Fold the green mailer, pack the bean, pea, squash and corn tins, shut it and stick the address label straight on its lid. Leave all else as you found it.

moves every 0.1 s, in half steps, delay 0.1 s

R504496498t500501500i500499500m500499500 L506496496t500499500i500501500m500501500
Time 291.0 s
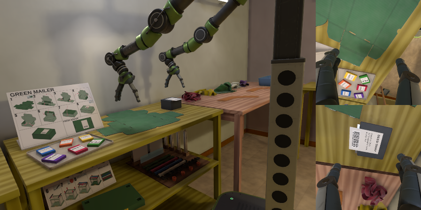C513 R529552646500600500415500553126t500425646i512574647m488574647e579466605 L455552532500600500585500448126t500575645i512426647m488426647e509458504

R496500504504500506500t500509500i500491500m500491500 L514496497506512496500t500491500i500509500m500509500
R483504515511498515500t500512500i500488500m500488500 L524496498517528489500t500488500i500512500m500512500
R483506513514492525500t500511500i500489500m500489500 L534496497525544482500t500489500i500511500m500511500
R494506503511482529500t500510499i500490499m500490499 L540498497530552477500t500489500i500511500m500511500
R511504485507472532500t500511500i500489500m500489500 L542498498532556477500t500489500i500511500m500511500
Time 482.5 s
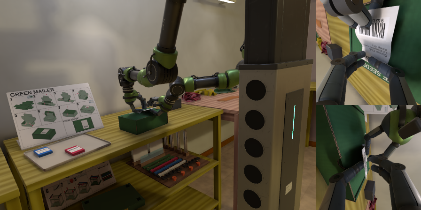C513 R486566532432527568481404519013t500483646i512513646m488513646e606520493 L472571546545577546446564446006t500508642i512485647m488485647e504513458

Rt500501500 Lt500515505
L504504502t500517506
L506486501t500518506
Rt500501500 L506468501t500519506
R500496500t500501500 L504468502t500518505
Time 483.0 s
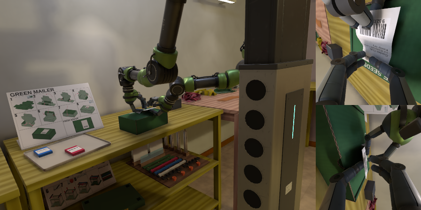C513 R486566532432527568481404519012t500484646i512513646m488513646e606520493 L473570547545577546446564446011t500513645i512485647m488485647e504513458

R502490500t500502500
R502488498 L504488498t500507501
R502488498 Lt500502500
R502490498 Lt500498499
R502490500 Lt500495498
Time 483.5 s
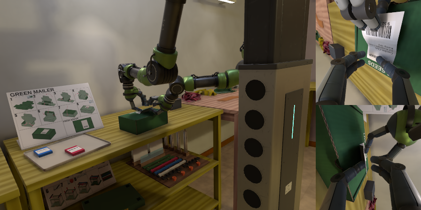C513 R486564532432527568481404519010t500485646i512513646m488513646e606520493 L473566547545577546446564446025t500527649i512485647m488485647e504513458

Lt500491498
Lt500491498
Rt500500499
hold
hold
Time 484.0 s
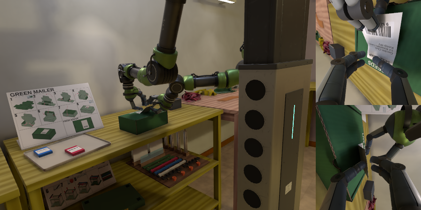C513 R486563532432527568481404519011t500485646i512513646m488513646e606520493 L473566547545577546446564446015t500517646i512485647m488485647e504513458

hold
R502504498t500501500 L502510498
R502510500 L502520498
L502528498
L500530498
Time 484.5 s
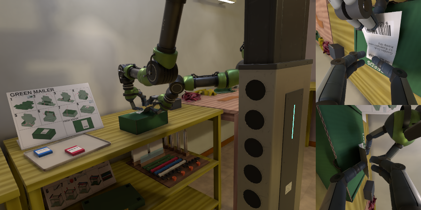C513 R486564532432527568481404519010t500486645i512513646m488513646e606520493 L473568547545577546446564446014t500516646i512485647m488485647e504513458

L500526498
L500522496
L502518498t500506502
Lt500509504
Lt500512505
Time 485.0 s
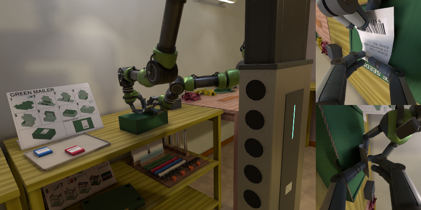C513 R486565532432527568481404519010t500486645i512513646m488513646e606520493 L472571546545577546446564446005t500507642i512485647m488485647e504513458

Lt500514506
Rt500499500 Lt500517506
Lt500518506
Lt500520507
Lt500522507
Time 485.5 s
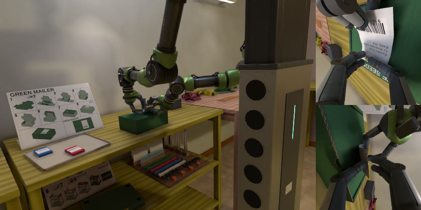C513 R486565532432527568481404519011t500485645i512513646m488513646e606520493 L472571546545577546445564446005t500507642i512485647m488485647e504513458

Rt500500501 Lt500523507
Lt500524507
Lt500525507
Lt500527507
Lt500528506
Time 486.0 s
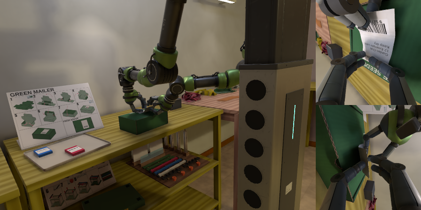C513 R486564532432527568481404519011t500485646i512513646m488513646e606520493 L472571546545577546445564446007t500509643i512485647m488485647e504513458

Lt500529506
R498502502t500501499 Lt500530506
Lt500530506
Lt500531506
Lt500532506
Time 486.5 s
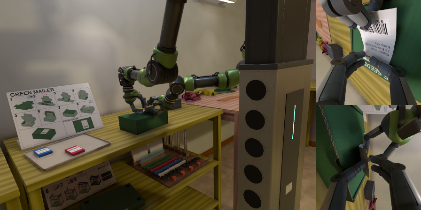C513 R486565532432527568481404519010t500486645i512513646m488513646e606520493 L472570547545577546445564446009t500511644i512485647m488485647e504513459

R500500502
Rt500499500 Lt500533506
Lt500534505
Lt500535505
Lt500536505
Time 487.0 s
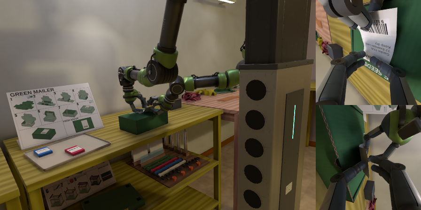C513 R486565532432527568481404519011t500485645i512513646m488513646e606520493 L473570547545576546445564446010t500512644i512485647m488485647e504513459

R500498500
R500494500
R502492498
R506492496 Lt500535505
R507492491t500501500
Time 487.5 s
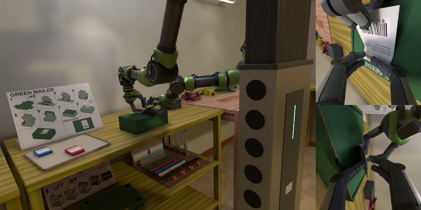C513 R487564532432527568481404519012t500484646i512513646m488513646e606520493 L473570547545576546445564447011t500513645i512485647m488485647e504513459

R509492491
R509494491t500505499 L502522496
R507496491t500507498
Rt500508497
Rt500503499
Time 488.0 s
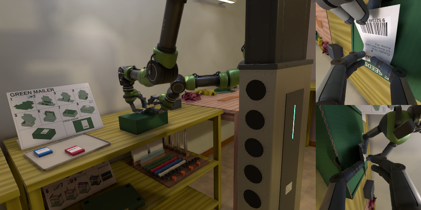C513 R488563531432527568481404519011t500485646i512513646m488513646e608520493 L473570547545576546445564446011t500513645i512485647m488485647e504513459

Lt500535505
Rt500499500
hold
hold
R496502502
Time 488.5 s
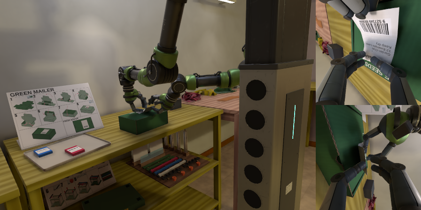C513 R488563530432527568481404519010t500486645i512513646m488513646e608520493 L473570547545576546445564447011t500513645i512485647m488485647e504513459

hold
R496502500
R496500500
hold
hold
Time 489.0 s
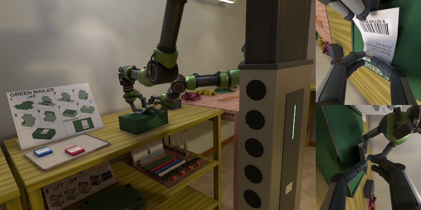C513 R488563530432527568481404519010t500486645i512513646m488513646e608520493 L473570547545576546445564447011t500513645i512485647m488485647e504513459

hold
R503502494 L504508498
R511502487 L504494498
R522498478 L506480496
R534492473 L505472492
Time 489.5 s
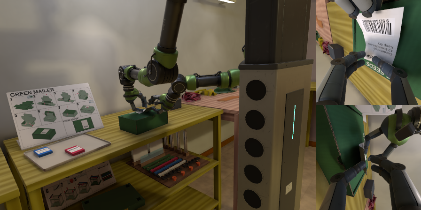C513 R489563529432527568481404519010t500486645i512513646m488513646e608520493 L473568548545576546445565447017t500519647i512485647m488485647e504513459

R564480474 L511474485t500525502
R593468482t500495500i500505500m500505500 L516482479t500517501
R615464502500500500500t500487500i500513500m500513500 L524492474t500509500
R622466522t500479500i500521500m500521500 L530498471t500501500
R622470544t500477500i500524500m500524500 L532508471t500496500
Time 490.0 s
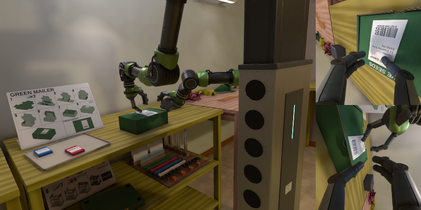C513 R504558526432528568481404519025t500478645i512520646m488520647e622520493 L475564544545577546446564446038t500541650i512485647m488485647e506514456

R621476556i500517500m500517500 L530516473t500492499
R620478562 L520524480t500488499
R612482561 L511532487t500486498
R580486543 L503536492t500486498
R546492522 L501536494t500489498
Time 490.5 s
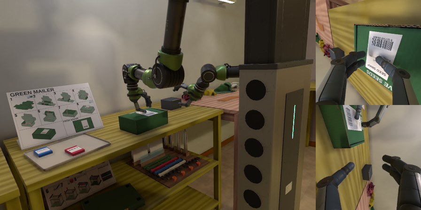C513 R529553538432528568480404520065t500458645i512540646m488540647e648513485 L480568540545577546446564446018t500520647i512485647m488485647e509516451

L500530496t500494498
L500522498
hold
Lt500507503
Lt500509504
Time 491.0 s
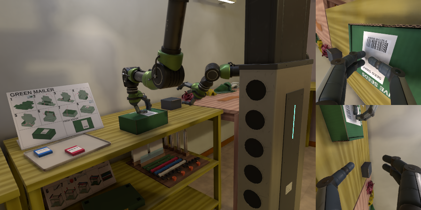C513 R532553539432527568481404519065t500458645i512540646m488540647e649512483 L479571540545577546446564446005t500508642i512485647m488485647e509516451

R500500500 Lt500511505
Lt500513505
Lt500514506
Lt500515506
Lt500517506
Lt500518506
Lt500519506
Lt500520506
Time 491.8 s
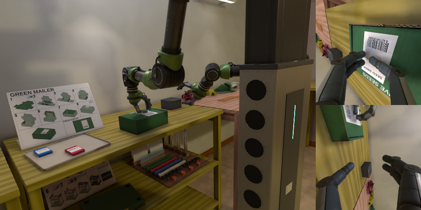C513 R532553539432527568481404519065t500458645i512540646m488540647e649512484 L479571540545577546445564446008t500510644i512485647m488485647e509516451

L502508500t500521506
L504490502t500522506
L508470499t500523505
L517466489
L524472476t500516502
L522482476t500508501
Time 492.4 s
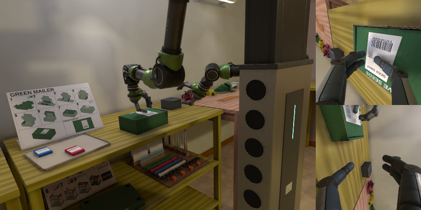C513 R531553540432527568481404519065t500458645i512540646m488540647e649513484 L480567540545577546446564446023t500525648i512485647m488485647e510517450

Lt500501500
Lt500489498
Lt500485497
Lt500487497
Lt500492498
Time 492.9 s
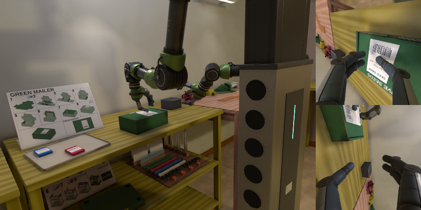C513 R531553540432527568481404519065t500458645i512540646m488540647e649512484 L483565537545577546446564446019t500521647i512485647m488485647e512517448

hold
hold
R504498496
R506498496
hold
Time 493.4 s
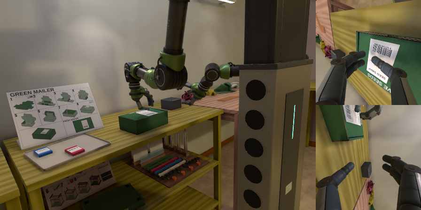C513 R531553540432527568481404519065t500458645i512540646m488540647e649512484 L483565537545577546446564446014t500516646i512485647m488485647e512517448

hold
hold
L513506485
L524512474
L526520474
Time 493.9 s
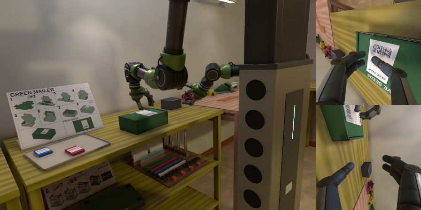C513 R532553539432527568481404519065t500458645i512540646m488540647e650512484 L484566536545577546446564446013t500516646i512485647m488485647e512517447

L518526480
L509530489
L501532494
L498524496
L498518496
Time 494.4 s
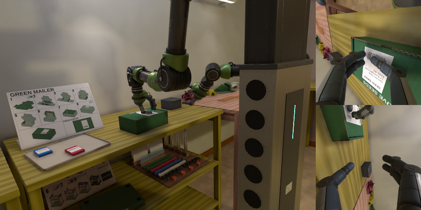C513 R532553539432527568481404519065t500458645i512540646m488540647e650512484 L486571533545577546446564446009t500511644i512485647m488485647e514518443

Lt500506502
L502510500t500509504
Lt500511504
Lt500513505
Lt500514505
Lt500516506
Lt500517506
Lt500519506
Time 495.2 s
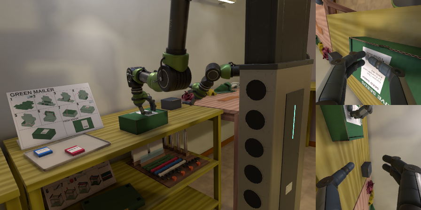C513 R532553539432527568481404519065t500458645i512540646m488540647e650512483 L486571533545577546445564446007t500509643i512485647m488485647e514518443

Lt500520506
Lt500521506
Lt500522506
L502508500t500523506
L504490502t500524506
L502466498t500524506
L482442481t500523505
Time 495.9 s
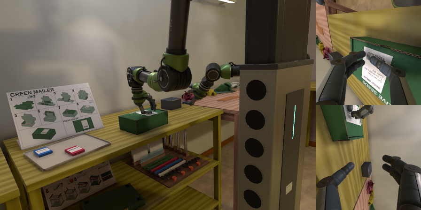C513 R532553539432527568481404519065t500458645i512540646m488540647e650512483 L486570534545577546446564446013t500515646i512485647m488485647e514519443

L460426459t500521502i500497500m500497500
L439424439t500515498i500488500m500489500
L425434426t500506496i500480500m500481500
L419450417t500505497i500477500m500477500
L414460413t500502498
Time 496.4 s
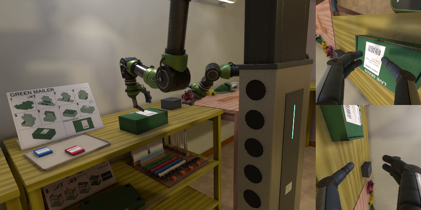C513 R532553539432527568481404519065t500458645i512540646m488540647e650512484 L476557524545577546446564446051t500540647i512472647m488472647e513519441

L410466411
L414468415
L438476437
hold
hold
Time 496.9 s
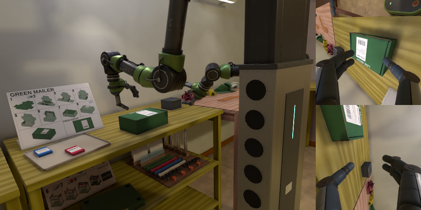C513 R532553539432527568481404519065t500458645i512540646m488540647e650512483 L460550509545576546446565446066t500542646i512459647m488459647e509518440

L499498494
hold
hold
hold
hold
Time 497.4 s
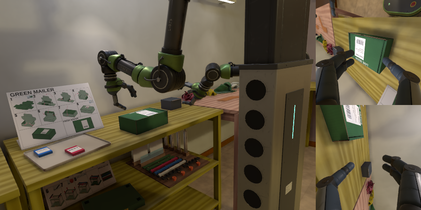C513 R532553539432527568481404519065t500458645i512540646m488540647e650512484 L459550508545577546446564446066t500542646i512459647m488459647e509518440

hold
hold
hold
hold
hold
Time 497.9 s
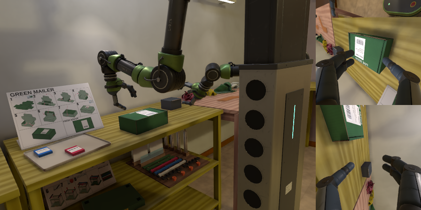C513 R532553539432527568481404519065t500458645i512540646m488540647e650512484 L459550508545577546446564446066t500542646i512459647m488459647e509518440

hold
hold
hold
hold
hold
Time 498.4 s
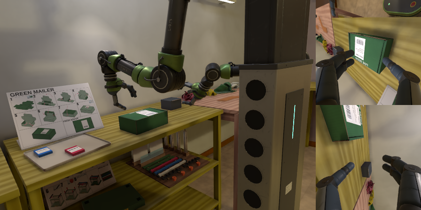C513 R532553539432527568481404519065t500458645i512540646m488540647e650512484 L459550508545577546446564446066t500542646i512459647m488459647e509518440

done
